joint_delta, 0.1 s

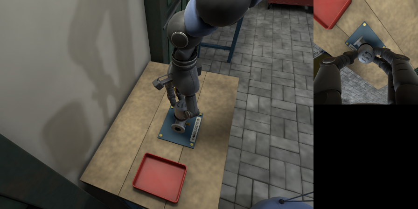R joints 146 10 -143 109 -37 41 -137, 716 -44 117, 0 -1 -100, 76 -65 1, 38, tips 0 -32 176, 15 29 178, -15 29 178. Torso joints 512. Camera 590 300 599, 33 -52 -79, -89 -45 -8

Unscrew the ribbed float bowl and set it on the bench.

R500500500500500500501485t500524491i500482494m500482494
